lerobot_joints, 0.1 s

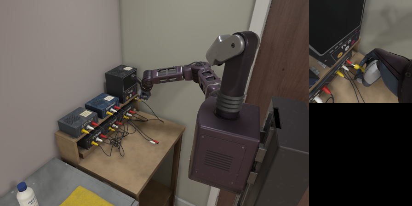R joints 89 71 -104 84 64 -63 121, 533 -460 968, 38 30 -87, 5 -95 -31, 1, tips 15 29 90, 16 47 92, 6 38 53, -9 36 47, -18 35 42. Torso joints 710. Base. Camera 56 538 1619, 30 -80 -51, -93 -37 3
{"j1.pos": 89.4, "j2.pos": 71.4, "j3.pos": -103.6, "j4.pos": 84.3, "j5.pos": 64.4, "j6.pos": -62.5, "j7.pos": 120.8, "grip.pos": 1, "thumb_x.pos": 15.2, "thumb_y.pos": 28.8, "thumb_z.pos": 89.9, "index_x.pos": 15.8, "index_y.pos": 46.7, "index_z.pos": 91.5, "middle_x.pos": 5.6, "middle_y.pos": 37.6, "middle_z.pos": 53.0, "ring_x.pos": -8.6, "ring_y.pos": 36.1, "ring_z.pos": 47.2, "little_x.pos": -18.4, "little_y.pos": 35.3, "little_z.pos": 42.5, "t1.pos": 710.1, "forward.pos": 0.0, "left.pos": 0.0, "turn_left.pos": 0.0}

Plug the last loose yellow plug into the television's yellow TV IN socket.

{"j1.pos": 87.9, "j2.pos": 65.5, "j3.pos": -103.5, "j4.pos": 76.8, "j5.pos": 64.7, "j6.pos": -64.2, "j7.pos": 126.8, "grip.pos": 0, "thumb_x.pos": 17.1, "thumb_y.pos": 41.7, "thumb_z.pos": 83.1, "index_x.pos": 17.6, "index_y.pos": 34.8, "index_z.pos": 84.4, "middle_x.pos": 5.6, "middle_y.pos": 37.7, "middle_z.pos": 53.0, "ring_x.pos": -9.0, "ring_y.pos": 35.6, "ring_z.pos": 46.9, "little_x.pos": -18.1, "little_y.pos": 35.3, "little_z.pos": 42.4, "t1.pos": 710.4, "forward.pos": 0.0, "left.pos": 0.0, "turn_left.pos": 0.0}
